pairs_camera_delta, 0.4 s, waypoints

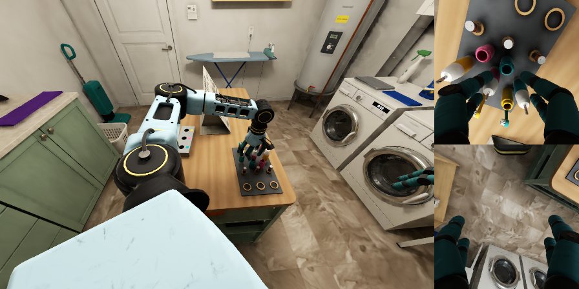R 475 129 305, 0 70 71, -52 -61 60, 112, tips 19 -66 131, 19 66 131, -19 66 131, -19 -66 131. L 160 40 664, 0 70 71, -88 34 -33, 36, tips 19 26 131, 19 -26 131, -19 -44 131, -19 44 131. Base. Head 59 45. Camera 596, 0 -70 -71

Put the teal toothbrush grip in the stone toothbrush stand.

R: position x=+0 y=+0 z=+0 rotation rx=+0.1 ry=+0.0 rz=+0.0 | L: position x=+0 y=+2 z=+2 rotation rx=+0.2 ry=+0.4 rz=+0.4 grip=-1 index index_x=+0 index_y=+0 index_z=+0 middle middle_x=+0 middle_y=-5 middle_z=+0 ring ring_x=+0 ring_y=+5 ring_z=+0 | base forward=+0 left=+0 turn_left=+0.0
